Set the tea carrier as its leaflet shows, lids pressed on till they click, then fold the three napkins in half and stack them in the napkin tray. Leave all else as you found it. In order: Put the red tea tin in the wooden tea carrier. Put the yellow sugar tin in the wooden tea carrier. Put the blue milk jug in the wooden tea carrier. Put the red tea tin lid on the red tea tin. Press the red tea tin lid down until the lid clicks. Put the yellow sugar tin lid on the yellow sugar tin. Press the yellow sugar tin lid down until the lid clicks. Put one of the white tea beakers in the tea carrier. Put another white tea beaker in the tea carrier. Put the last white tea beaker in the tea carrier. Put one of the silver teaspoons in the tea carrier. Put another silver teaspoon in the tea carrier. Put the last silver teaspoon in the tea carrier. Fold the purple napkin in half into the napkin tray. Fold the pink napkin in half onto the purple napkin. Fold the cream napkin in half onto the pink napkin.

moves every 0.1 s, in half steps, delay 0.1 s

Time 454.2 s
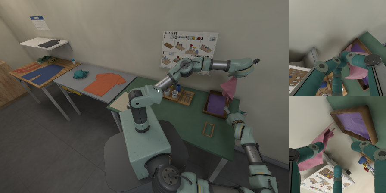C542 R617679394528537588407534515060t500462646i533519647m467519647e584665274 L631631438540561569573524436010t500515644i490506640m490493644e539600417

hold
hold
hold
hold
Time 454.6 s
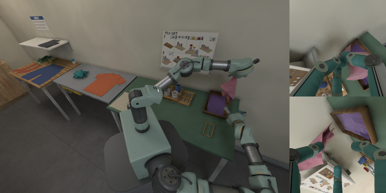C542 R617679394528537588407534515060t500462646i533519647m467519647e584665274 L631631438540561569573524436010t500515644i490506640m490493644e539600417

hold
hold
R494494500500498500500 L489496500500506500500
R491492501500494500500 L483494500500510500500
R489492500501492498500 L475490499501514498500
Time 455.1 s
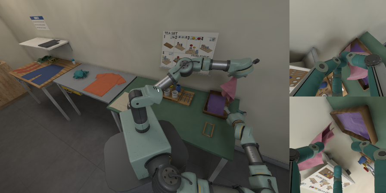C542 R617679394528537589407534514060t500462646i533519647m467519647e584665274 L630631438541561568572524435010t500515644i490506640m490493644e539599418

R487492501501490498500t500499500i501501500 L471488497501516498500
R485492500500490500500 L469488497498520499500
R485490500500488500500 L467488496498522499500
R485488500500486500500 L465488497498524499500
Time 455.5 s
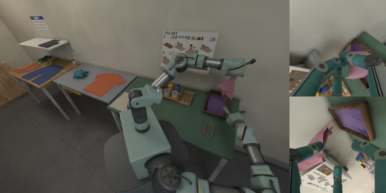C542 R615678394522537590407535509061t500461646i533519647m467519647e584663273 L626630437548560564565524428010t500515644i490506640m490493644e533596426

R482488502502484501500m499501500 L463488496500524500500
R482488502502484501500 L458486497500526500500
R480486501502484501500 L457486494500528500500
R480486501500484500500 L457484496500530500500
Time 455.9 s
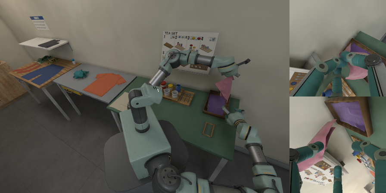C542 R612677394514536592406534501061t500461646i534519647m467519647e585661272 L620628436557560556554524419010t500515644i490506640m490493644e525593435

R480486503500484500500t500499500m499500500 L455484495500530500500
R480486503500482500500e502498507 L455484495500532500500
R480486503502482501500e501502509 L453484494500532500500
R480486501503482499500 L450482496500534500500
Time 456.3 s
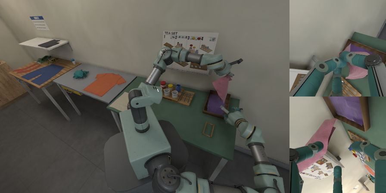C542 R609675395505536593406534491062t500461646i534519647m466519647e585660273 L613626435566560544538524411010t500515644i490506640m490493644e516592445

R480486501503482499500i501501500m499501500 L450482496500536500500
R480486501502482501500 L448482495500536500500
R478486500502482501500 L449482493499536502500
R480486501502484501500 L449482493499536502500
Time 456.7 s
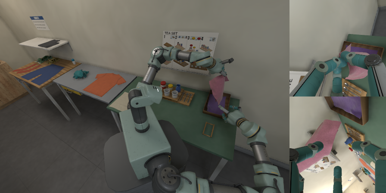C542 R606673395495535593408534482064t500461646i534520647m465520647e585660274 L605623434574560530519524405010t500515644i490506640m490493644e505594455

R480486501500484500500t500499500i501500500 L447482492500538500500
R480486501500482500500 L447480492500538500500
R480486501500482500500 L446480494500540500500
R480486501502482501500 L446480494500540500500
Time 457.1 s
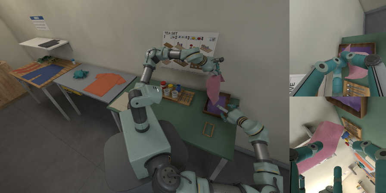C542 R603671395485535593410534473065t500460646i535520647m465520647e585661276 L597620432579561512497524403010t500515644i490506640m490493644e495598464

R481486499502484501500 L447480492500540500500
R481486499502482501500 L447480492500538500500
R481486499503482499500 L448480490500538500500
R481486499503482499500 L448482490500538500500
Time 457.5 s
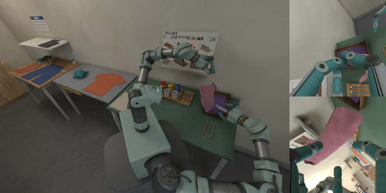C542 R599669395475534591413534464065t500460646i535520647m465520647e586662278 L588617431579561494474524406010t500515644i490506640m490493644e486603470

R480486501502484501500t500499500i501501500m499501500 L450482491500538500500t500502503i510494507m498500503
R480488501500484500500 L449482493500538500500t500500503i513492507m499501503
R480486501500482500500 L449482493500538500500t500499502i513492506m500502502
R481486499502482501500 L452480492500538500500t500495500m504504500
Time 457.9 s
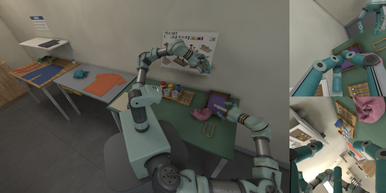C542 R596667396467533588417534456066t500459646i536521647m465521647e586661281 L579615429576561476454524414007t500516647i498502644m488492647e479608474

R481486499502482501500t500499500m499500500 L452482490500536500500t500494499m505504499
R486488499 L465486491500528500500t500494500m506504500
Lt500494500m506504499
R497496497501498498500 Lt500494500
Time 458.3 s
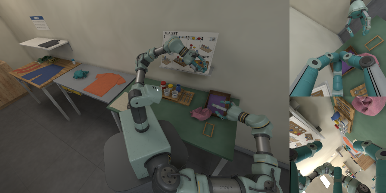C542 R593665396458533585422534448067t500458646i536521647m464521647e586660284 L572612428570560462439524425001t500511647i504498647m491495648e475611476

Lt500497499i498501499
R499498497 Lt500495497i494504497m508505496
Lt500495497m509505496
L499500497
R501496496499502502500 L498510499500496504500
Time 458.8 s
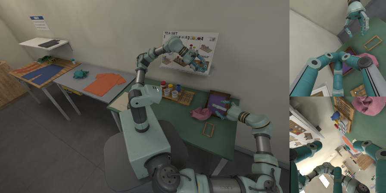C542 R593665396458533585422535448067t500458646i536521647m464521647e586660285 L572612428570560461438524426000t500509647i505497647m493497648e475611476

R506496496i499499500m501500500 L500524500501490509500i495503497m507503496
R510496495499504504500t500504500i494497499m506497499 L499542502499484513500t500497498i497502497m505502496
R510496495499504504500t500502500i499499500m502499500 L501554503500480515500t500499499i501500499m501500498
R512496496498504506500t500506499i492495498m508495498 L500566504500478517500t500504499i507496499m495497498
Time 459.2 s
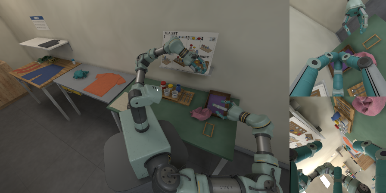C542 R594665396459533585421534449065t500459646i534520647m465520646e586660285 L572616428569563464440522423000t500509647i505497647m493497648e475612476

R515496495500504506500t500501500i500499500m500500501 L502572505500476522500t500502499i505498500m497498499
R517496496499506508500i502501500 L502576505500474522500t500505500i507496501m494496500
R517494494499506508500t500499501i503502501 L502576505501472524500i505497500m496497500
R519494495497508507500 L502578505502472522500t500505500i505497500m495497500
